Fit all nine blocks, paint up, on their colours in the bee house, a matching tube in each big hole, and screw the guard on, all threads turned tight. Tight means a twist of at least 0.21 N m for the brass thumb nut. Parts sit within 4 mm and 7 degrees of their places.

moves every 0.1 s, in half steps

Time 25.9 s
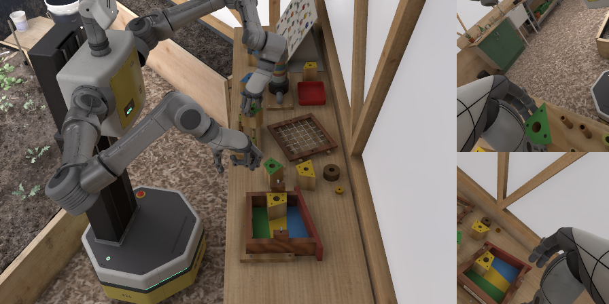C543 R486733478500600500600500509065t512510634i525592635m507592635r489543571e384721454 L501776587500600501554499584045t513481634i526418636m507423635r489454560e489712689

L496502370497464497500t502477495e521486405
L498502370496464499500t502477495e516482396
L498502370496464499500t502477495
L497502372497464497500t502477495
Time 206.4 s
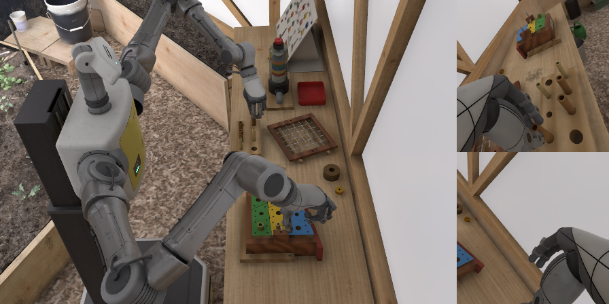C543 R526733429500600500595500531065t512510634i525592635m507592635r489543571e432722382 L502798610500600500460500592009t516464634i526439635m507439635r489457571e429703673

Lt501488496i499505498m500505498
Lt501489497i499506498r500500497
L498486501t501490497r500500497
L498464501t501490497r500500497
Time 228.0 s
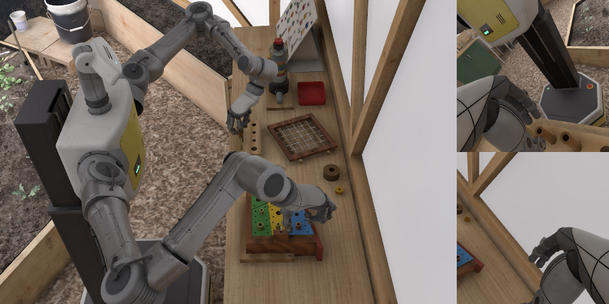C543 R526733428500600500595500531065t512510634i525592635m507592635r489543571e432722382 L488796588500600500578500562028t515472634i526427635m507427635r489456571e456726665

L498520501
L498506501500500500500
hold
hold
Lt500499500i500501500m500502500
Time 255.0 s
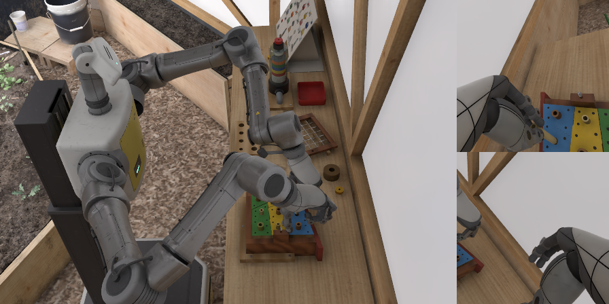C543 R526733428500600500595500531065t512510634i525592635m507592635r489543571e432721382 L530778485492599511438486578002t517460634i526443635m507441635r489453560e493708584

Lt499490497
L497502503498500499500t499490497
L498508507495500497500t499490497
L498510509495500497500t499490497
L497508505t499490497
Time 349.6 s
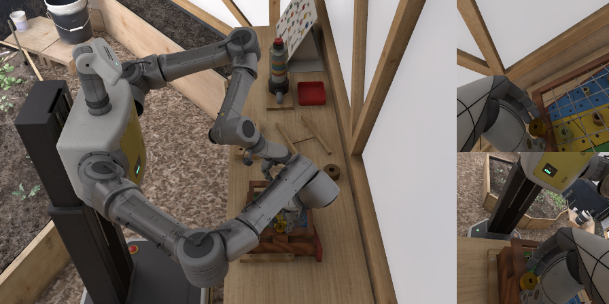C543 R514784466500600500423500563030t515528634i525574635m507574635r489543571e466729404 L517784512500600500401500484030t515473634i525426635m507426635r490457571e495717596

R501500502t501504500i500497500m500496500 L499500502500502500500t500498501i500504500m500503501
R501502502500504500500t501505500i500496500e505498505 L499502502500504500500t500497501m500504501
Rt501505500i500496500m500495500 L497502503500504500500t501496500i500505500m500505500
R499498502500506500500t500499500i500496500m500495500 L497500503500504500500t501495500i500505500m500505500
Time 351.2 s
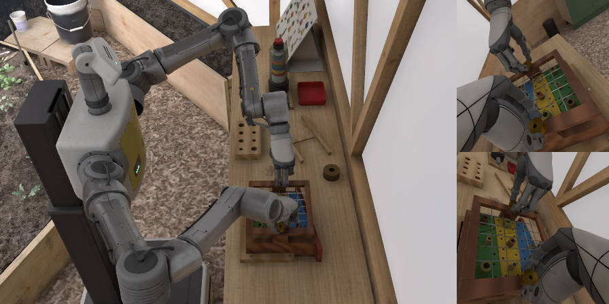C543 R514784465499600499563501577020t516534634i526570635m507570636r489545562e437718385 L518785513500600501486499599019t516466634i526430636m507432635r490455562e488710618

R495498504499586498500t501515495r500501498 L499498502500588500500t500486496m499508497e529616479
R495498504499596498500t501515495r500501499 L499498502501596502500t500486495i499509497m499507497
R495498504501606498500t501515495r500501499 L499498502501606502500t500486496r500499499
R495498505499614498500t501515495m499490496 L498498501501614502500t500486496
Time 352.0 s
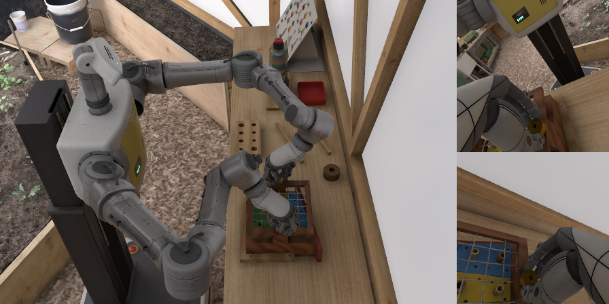C543 R514785466500600501584500445020t516533634i526569635m506569635r489546560e457726396 L518785512499600499597501523019t516466633i525431635m506433635r489454560e497731588

Rt501516495 Lt500485496
Rt501516495 Lt500486496i499509498m500506498
Rt501515496i498492498 Lt499491498i499506499m500503499
R499496502t500507498i499497499m500497499 L495496504502498499500t500496499i500502499m500501499
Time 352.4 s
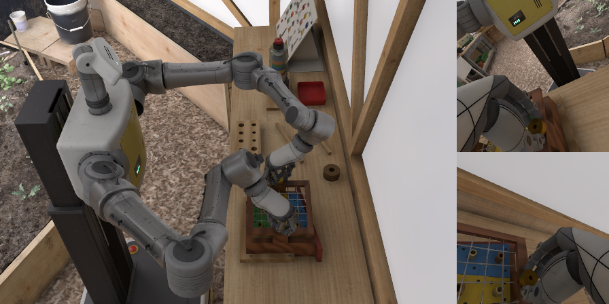C543 R514785466500600500583500444020t516533634i526570635m507569635r489546560e459727397 L518785512500600500598500521019t516467634i525431636m506432635r489454560e497731586

R501494502500498500500t500499500i501500500m500501500 L495494504502496499500t500500499i500500499m500500499
R501494502500492500500i500501500 L495494504500492500500t500500499i500499500m500499500
R499494502500488500500i500501500m500501500 L495494504500488500500i500499500
R497496503500456500500t500501500i500502500m500501500 L497498505499456498500t500499500i500498500m500499500e498496544
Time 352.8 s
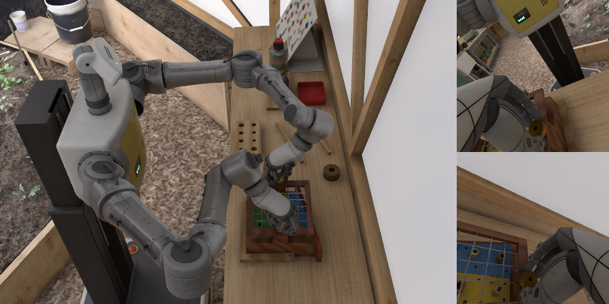C543 R514784466500600500587500451023t515531634i526571635m507570635r489546560e458726397 L517784512500600501596500529023t515470634i525430635m506431635r489454560e497731588

R496498501500414500500t500499500i500502500m500502500 L499498504499412498500t500501500i500497500m500498500
R496498499500388500500t500497500i500503500m500503500 L497498505498386499500m500497500e487478614
R496496499502380499500i500501500m500503500r500499501 L497496505498378499500t500502500m500498500
R498496499502386499500i500501500r500498504 L497496505498384499500t500501500
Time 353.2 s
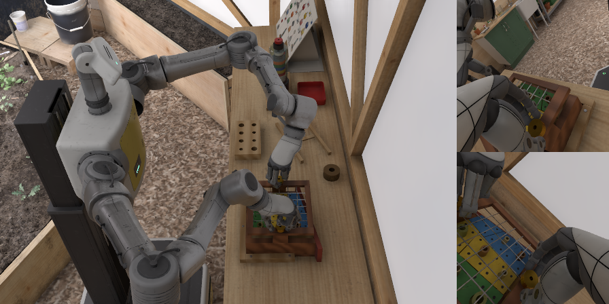C543 R514784466499600498596502527029t515528634i526573635m507574635r489546561e442724386 L517784513501600502546498589027t515471634i525427635m506428635r489454560e494726608

R499498498504398499500r500499505 L497498503496394499500t500501500m500498500r500502505e472438570
R502498499504406499500t500499500r500499506 L497500503496404499500i500499500r500503507e472414539
R502498499502416499500r500499506 L497498503496414499500r500502507
R500496500502422499500r500499505 L494496502498422499500m501499500r500501505e487474518
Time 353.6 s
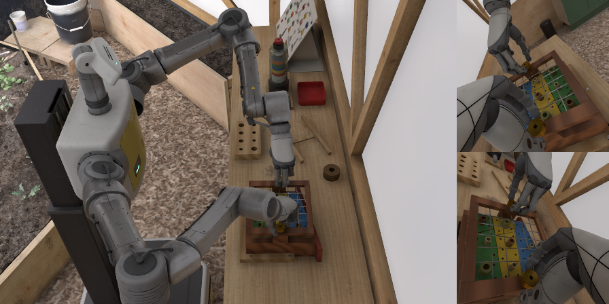C543 R514784465500600499561501580030t515527634i526574635m507574635r489544568e437719385 L517784513500600502482498598029t515472634i525426635m506427635r489456567e489710617

R499496502502424501500 L492498502498422499500t500501500r500500504e499524519
R499498504501414502500r500500502e550532521 L494500502498412499500e510548507
R499496504501404502500 L498498501498400499500
R499498502501392502500 L498500499499390498500e522524452
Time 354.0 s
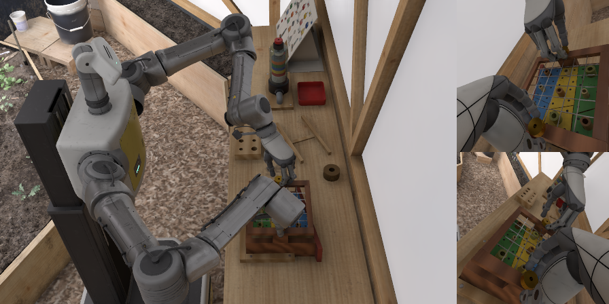C543 R514784465501600500501500600030t515527634i526574635m507574635r489544571e445723388 L517784513499600501425499566030t515472634i526426635m507426635r489456571e490716619

R499498502501384502500 L497498497499384498500
R497498505499380502500 L498498499501380498500r500500501e525496397
R497498505499380502500e596518581 L498498501501378498500
R497496505499408502500 L498498501503408497500
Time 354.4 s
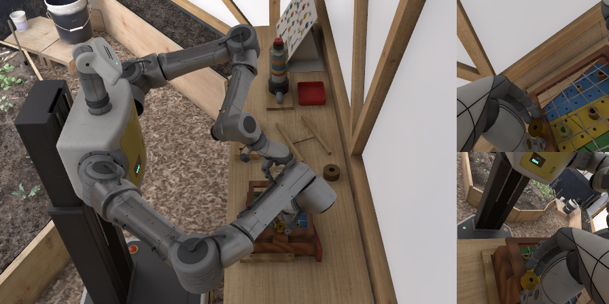C543 R515784465501600501426500568030t515527634i526574635m507574635r489544571e463729401 L517784512499600499401499488030t515473634i525426635m507426635r489456571e494716601

R497498503497454503500 L496496501503454497500
hold
hold
Rt500501500 Lt500501500
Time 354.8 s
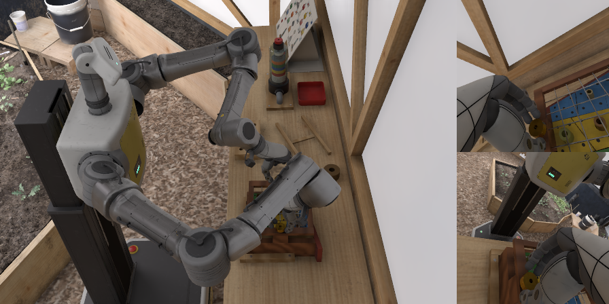C543 R514784465500600500419500559030t515527634i526574635m507574635r489544571e467729405 L517784512500600500403500477030t515473634i525426635m507426635r489456572e495716594

R501500502499502498500t501505500i499497500m500496500 L499502502500504500500t500498500i500503500m500503500
R502502501499504498500t501506500i499496500m500495500 L497504503t500497500i500504500m500505500
R501500502500506500500t501505500i500496500m500495500 L497502505500504500500i500504500
R499498502500506500500t500501500i500496500m500499500 L497498503500506500500t500497501i500504500m500505500
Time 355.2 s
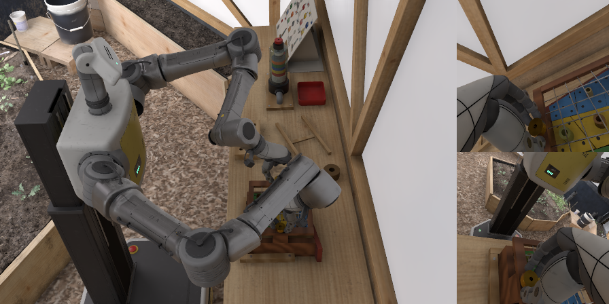C543 R515784465500600500421500562022t515532635i526570635m507571636r489544571e467729405 L517784513500600500402500480024t515470634i526429635m507430635r489456572e495716595

R496498501500506500500t500503499i500499500m500498499 Li500499500
R498498501498512501500t501510497i499497499m500495498r500500498e495492497 L499500502500512500500t500497501m499500500
R498500501500550500500t502516495i499495498m500492497r500500497 L497500503501552502500t500499499i500502499m500502499e494502545
R498498501499592498500t501517495i499493498m500491497r500500497 L497498503501594502500t500494498i499506499m500504498r500500498
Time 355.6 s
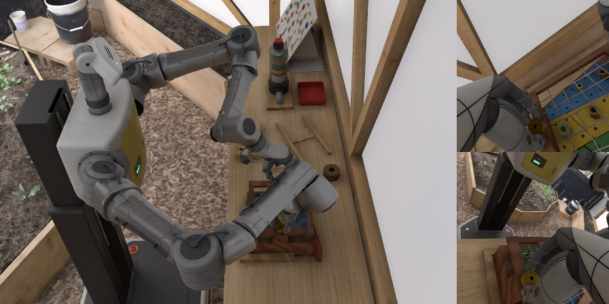C543 R515785465500600499432500573020t516534634i526569635m507570635r489544569e464728402 L517785513500600501400500496022t515468635i526428635m507431635r489456572e494716599

R496498499499616498500t501516495r500500497 L497498503498616501500t501489497i499508499m500506498r500500497e480512606
R496498499499620498500t501515495m499490496r500500497 L497498505498622501500t501487496i499509498m500508497r500500497
R497498497501616498500t501515495r500500497e415464449 L497498505498618501500t501486496i499509498r500500497e476492576
R497498497501612498500t501515496r500501497 L497498503498614501500t501487496i498511497m500509497r500500497e478464540
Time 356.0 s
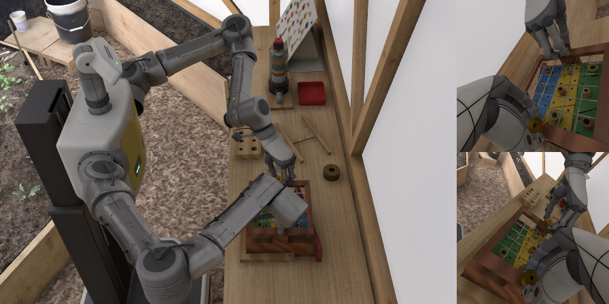C543 R515785465499600498517502598019t516535633i526570635m507571635r489544565e447722389 L517785513500600502437498578019t516465633i526429636m507431635r489456568e490716618

R495498497501600498500t501514496r500501497 L499498502496600501500t500488496r500500497
R496498499501586498500t501514496i498492498r500501497 L501498504496586501500t500488496r500499497
R496498501501578498500t501513496r500501497 L505498503498578501500t500488496r500499497e507508488
R497498503501582498500t501513496e487522489 L502498501500582500500t500488496r500499497e525586487
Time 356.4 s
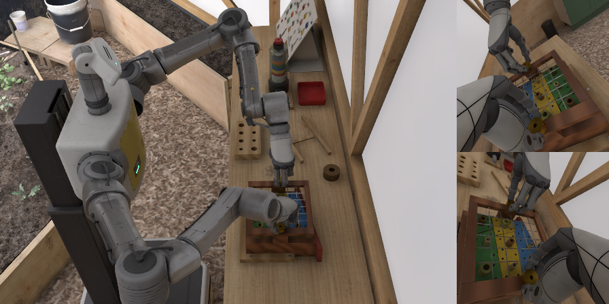C543 R514785465499600499571501570019t516535634i526570635m506571635r489545561e437718385 L517785513501600501495499600019t516466633i526429636m507432635r489455564e488710618

R497498503499594498500t500513496i498491497r500501499 L501498502501594502500t500487496r500499497e532624474
R497498503499604498500t500513496r500501499 L501498504501606502500t500487496
R497498503499612496500t500513496 L501498502501614502500t500487497r500499498
R497498503499618496500t500514496 L501496502501620502500t500488496r500499499
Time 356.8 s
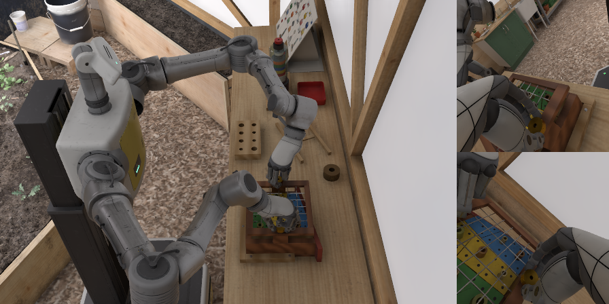C543 R514785465500600500600500502019t516535634i526570635m506570635r489546560e441724386 L518785512501600500565500576019t516465634i526429636m507432636r489454561e494730608

R499498502499620498500t500513496 L498498501502624501500t500488496e518512366
R499496502498602499500t500514496 L496498501502606501500t500488496
R499496502496558499500t500514495m500492497 L497496503502560501500t500488496e504494426
R497496503496520501500t500515495 Lt500489497i499510497m500508497
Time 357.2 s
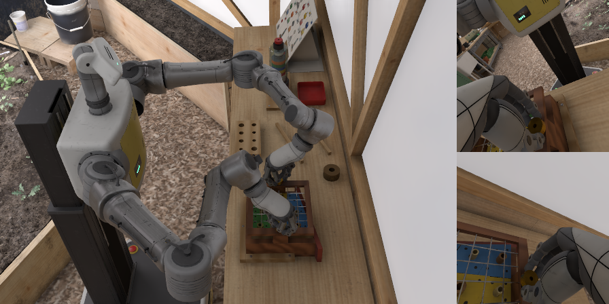C543 R514785466501600500585499447019t516534634i525569635m506569635r489546560e458729396 L518785512499600500596501526019t516466633i526430636m507432635r489454560e497732588

R496496501t500515495i499493498 Lt500488497
Rt500515495 Lt500487496i498510497m500508496
Rt500509498i499495499m500495499 L497496505t500492498i499506499m500505498
R498494501500496500500t500502500i499499500m500499500 L495494504500498500500t500499500i500501500m500501500
R500494500500494500500t500499500i500501500m500501500 L493494504500494500500t500501500i500499500m500499500
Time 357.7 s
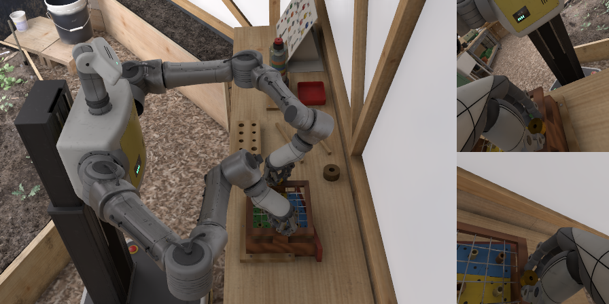C543 R514785466500600500585500447020t516533634i526570635m506570636r489546560e458728397 L517785512500600500596500527020t516467634i527430636m507432635r489454560e497731588

R498494501500490500500 L493494504500490500500
R498496501500470500500t500500499i500501500m500501500e473488479 L495496504500472500500i500498500m500499500
R496498501500430500500i500502500m500501500 L497496503500432500500t500500499i500498500m500499500e497494563
R496498501500394500500t500498500i500503500m500503500 L497496505500398500500t500502499i500496500m500496500
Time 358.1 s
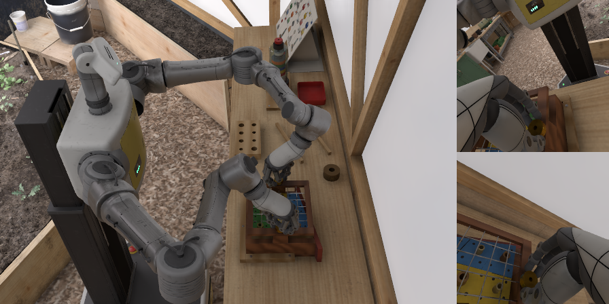C543 R514784466500600499595500469024t515531634i526571635m506571635r489546560e452726392 L517784512500600501587500549024t515469634i526428636m507430636r489454560e497730595

R496496499500378500500t500499500i500502500 L495496505499384498500e481468609
R496496499502380499500t500497500r500499502 L495498504498386499500t500502500
R499494498504392499500r500499504 L497498503498396499500m500498500r500501503
R502494499504402499500r500498504 L499498502496404499500t500501501r500501506e473422549
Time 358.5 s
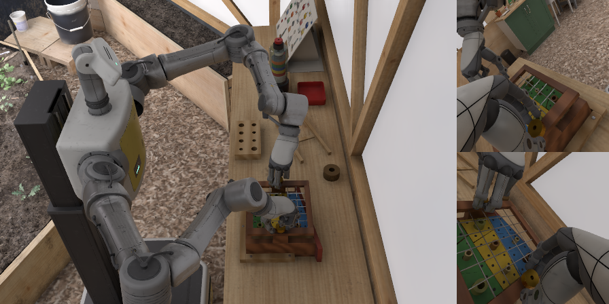C543 R514784465499600498587502549029t515529634i526573635m506574635r489545562e437722384 L517784512500600502527498596029t515471633i526425636m507426636r489454561e492721614

R502496499502408499500r500499503 L497498503496412499500t500501501i499501500r500501506
R502496499502414499500 L494496502498418499500r500501506
R501496502502418499500e535514515 L490498501498422501500r500501505e495506518
R501496504501408502500 L492500500498412499500r500501504e509564518
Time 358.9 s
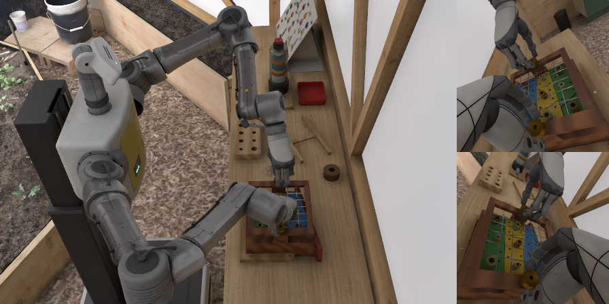C543 R514784464500600499542501591029t515528634i526573635m506574635r489544565e439719386 L516784512500600502468498595030t515472634i525426636m507425636r489456569e488710619

R501498504501392502500r500500501 L496502501498396499500e518574497
R500496506501380502500 L500498500497384497500
R499498502501378502500r500499503 L497496497497382497500
R499496502501378502500i500501501r500499504 L497496497499382498500e524498404
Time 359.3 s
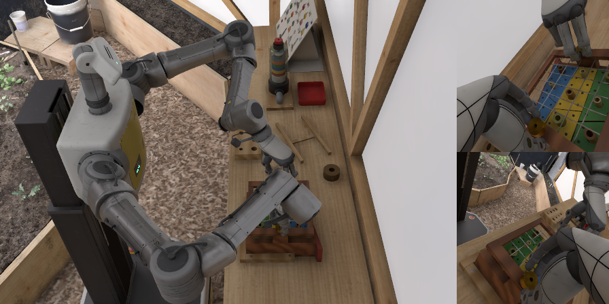C543 R515784465501600500463501593029t515528634i526573635m506574635r489544566e455727394 L516784512499600500410499544030t515472634i525426636m507425636r489456571e492720613

R497498505499380502500t500499501r500499504e592522580 L498496499501384498500
R497496505499412502500i500501500r500500503 L498496501503416497500
R499498504496458501500 L496496501501460498500
R499498502r500500501
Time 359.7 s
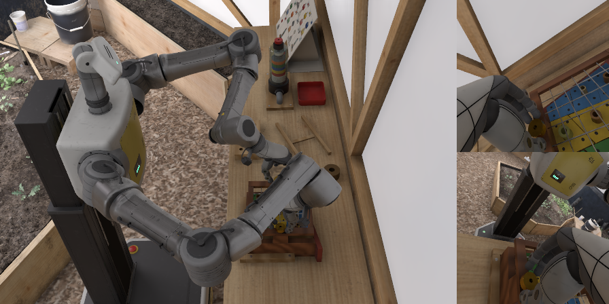C543 R515784465500600501416500555031t515527635i526574635m506574635r489543571e467730405 L517784512500600500401500487030t515472634i525426636m507425636r489456571e495719598

R497498503498500501500
hold
Rt500502500i500499500m501499500 Lt500499500i500502500m500501500
Rt501506500i500496500m501496500 L499500502502502499500t501496500i500505500m500505500
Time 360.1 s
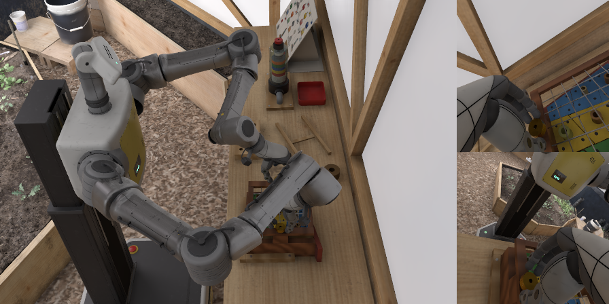C543 R514784465500600500416500555030t515527635i526574635m506574635r489543571e468730406 L516784512500600500401500487030t515472634i525426636m507426636r489456571e495719597

R501502502500504500500t501506500i500495500m500495500 L497502503500504500500t501495500i500506500m500505500
Rt501505500i500495500m500495500 L497502503500504500500t501495500i500506500m500506500
R499500502499504498500t500502500i499500500m500499500 L497500503500504500500t500500499i500502500m500501500
R497498503499506498500t501508498i499498499m500496498r500500499 L497500503500504500500t500495498i499504498m500503498r500500499
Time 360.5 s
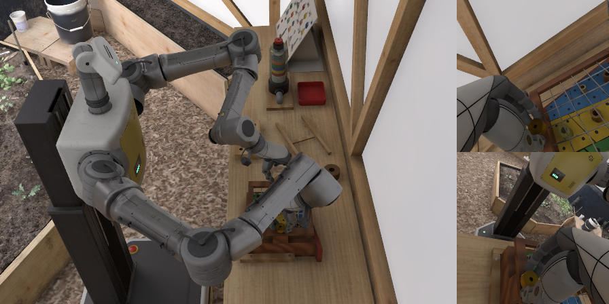C543 R515785465500600500418500557022t515532635i526570636m507570636r489543571e467730405 L516784512500600501401500489022t515468634i526430636m507430636r489456571e495719598

R497498503500508500500t501514495i499495498m499493497r500500497 L496500501500506500500t501488496i499507497m500506497r500500497
R498498501500538500500t502518494i499492498m499491496e482494482 L497500503500540500500t501484496i499510497m500508497
R498498501500582500500t501514496i499495499m500494498r500500497 L497498503498584501500t501485496r500500497
R496496499499612498500t500512497i499495499r500500497e426476436 L495498505498612501500t501485496r500500497e478508606
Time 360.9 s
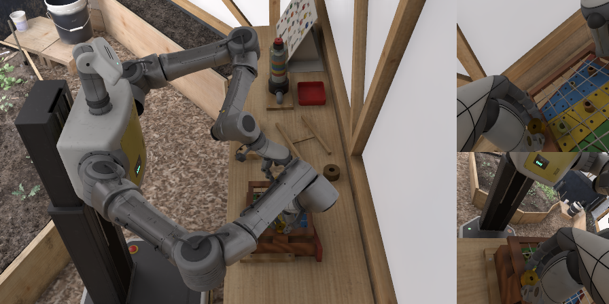C543 R515785465500600499437501578019t516534634i526569635m506569635r489543568e462728400 L516785512500600501402500519019t516467633i526431635m507430635r489456568e494720606

R496496499499620498500t500513496i499494498m500494498r500500497 L497498505498622501500t501486496r500500497
R495496497502614499500t501515495i499493498m500493497r500500497 L499498504498616501500t501487496m500508497r500499497
R495498497502602499500t501515495r500501497 L499498504498604501500t501487496i498509497r500499497e481470537
R496498499501594498500t500515495r500501497 L499500504499596502500t501487496r500499497
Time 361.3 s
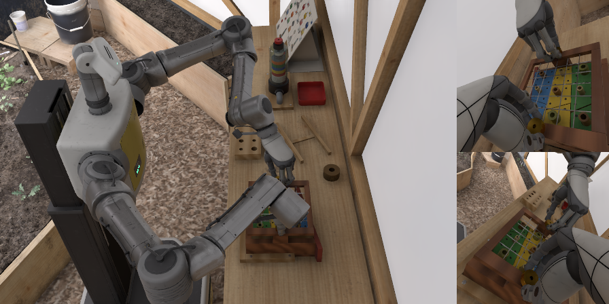C543 R515785465499600499504501600019t516534634i526570635m507570635r489543564e445722389 L517785513500600501439499579019t516466633i526431636m507430635r489456565e489717620

R496498499501588498500t500514496i498492498m500492497 L501498504499588502500t501487496r500499497
R494496500501582498500t500514496r500501498 L501498504498580501500t501487496e504482476
R494498502499580498500t500513496 L501498502500578500500t501487496r500499498
R495498504499584498500t500513496r500501499 L501498502500584500500t501487496r500499499
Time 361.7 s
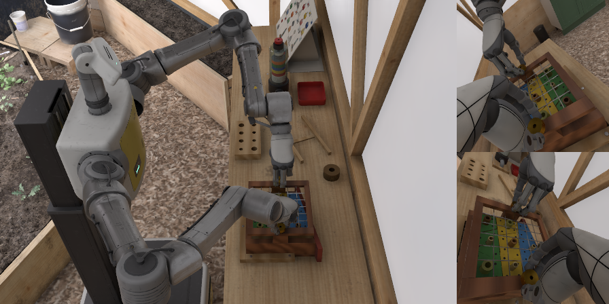C543 R514785465499600499561501579019t516535634i526571635m507570635r489545561e437719385 L517785513501600501496499600019t516466633i526431635m507430635r489454561e489713617

R495498504499590498500t500513496r500502499 L501498502501592502500t501487496
R495498504499598498500t499513496 L500498500501600502500t501487496e530568425
R495498504499608498500t499513496i499491497 L500498500501612502500t501487496
R497498503499618498500t499513496 L499498498501620502500t501487496e522538375
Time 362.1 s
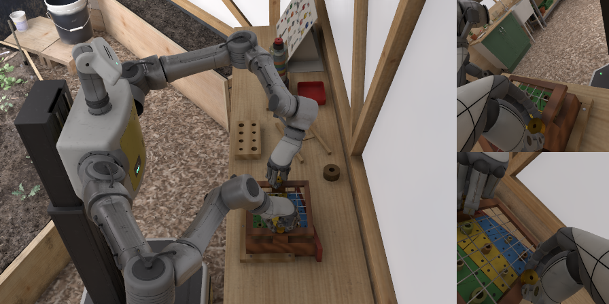C543 R514785465499600500599501515019t516535634i526570635m507570635r489547560e441724386 L517785512501600500568499574019t516466633i526431635m507430635r489454560e495726604

R499498502499622498500t499513496 L498498499502622501500t501487496
R499496502498600499500t499513496 L496496499502600501500t501487496
R497496503496554499500t499514495i498492498 L496498499502556501500t501487496m499509497
Rt499515495 Lt501486496
